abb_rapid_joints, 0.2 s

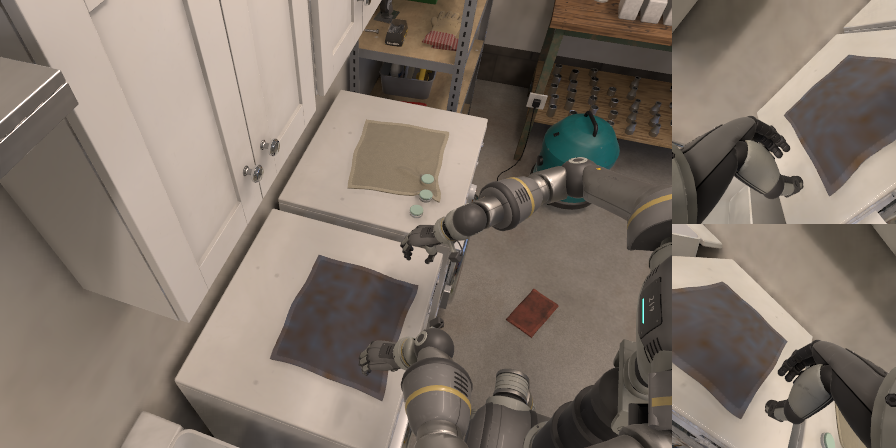R joints 38 52 -53 113 31 -71 54, 519 -212 165, 0 0 -100, 100 0 0, 34, tips 12 16 104, 18 62 105, 3 63 105, -10 63 102, -23 64 92. L joints 82 37 -108 110 36 -66 91, 523 87 166, 0 0 -100, -100 1 0, 34, tips 13 -16 105, 18 -62 105, 3 -63 105, -10 -63 102, -23 -65 92. Torso joints 367. Camera 425 546 1239, 24 -58 -78, -94 -34 -3
T_ROB_R: MoveAbsJ [38.3,51.8,-52.9,112.8,31.3,-71.1,53.7], vmax, fine, tool0;
T_ROB_R: g_MoveTo 33.7;
T_ROB_R: Set_thumb [12.4,16.3,104.2];
T_ROB_R: Set_index [17.5,62.3,105.1];
T_ROB_R: Set_middle [3.4,63.0,105.0];
T_ROB_R: Set_ring [-10.4,63.2,102.3];
T_ROB_R: Set_little [-23.1,64.4,91.6];
T_ROB_L: MoveAbsJ [82.2,37.1,-108.3,109.9,35.9,-66.3,90.7], vmax, fine, tool0;
T_ROB_L: g_MoveTo 33.9;
T_ROB_L: Set_thumb [12.7,-16.2,104.8];
T_ROB_L: Set_index [17.5,-62.5,105.0];
T_ROB_L: Set_middle [2.9,-63.0,105.3];
T_ROB_L: Set_ring [-10.4,-62.9,102.0];
T_ROB_L: Set_little [-22.8,-64.9,91.6];
Set_torso [367.2];

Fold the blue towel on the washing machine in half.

T_ROB_R: MoveAbsJ [37.5,51.4,-51.2,113.2,31.1,-71.9,52.8], vmax, fine, tool0;
T_ROB_R: g_MoveTo 33.9;
T_ROB_R: Set_thumb [12.2,16.3,104.4];
T_ROB_R: Set_index [17.6,62.3,104.9];
T_ROB_R: Set_middle [3.4,62.6,104.8];
T_ROB_R: Set_ring [-10.4,63.1,102.3];
T_ROB_R: Set_little [-23.0,64.3,91.7];
T_ROB_L: MoveAbsJ [78.4,38.3,-102.9,110.3,35.0,-68.6,87.3], vmax, fine, tool0;
T_ROB_L: g_MoveTo 34.0;
T_ROB_L: Set_thumb [12.8,-16.3,104.8];
T_ROB_L: Set_index [17.6,-62.3,104.9];
T_ROB_L: Set_middle [2.9,-62.8,105.2];
T_ROB_L: Set_ring [-10.4,-63.1,102.2];
T_ROB_L: Set_little [-22.8,-64.8,91.6];
Set_torso [358.1];
